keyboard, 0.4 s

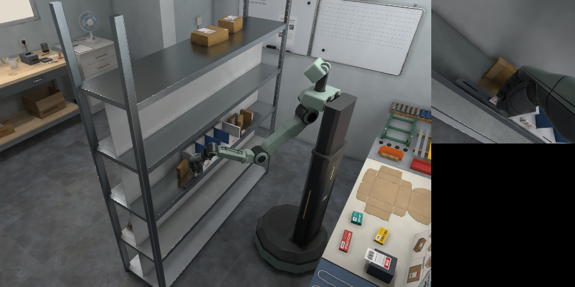R -118 1377 1595, 3 100 5, -82 0 57, 0, tips 19 46 149, 30 64 151, 9 65 150, -14 49 72. Base. Camera 1440, 0 58 81, 100 -1 0

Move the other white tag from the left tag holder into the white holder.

> d67 r30 w6 i3 l1 ring 0 1 -3
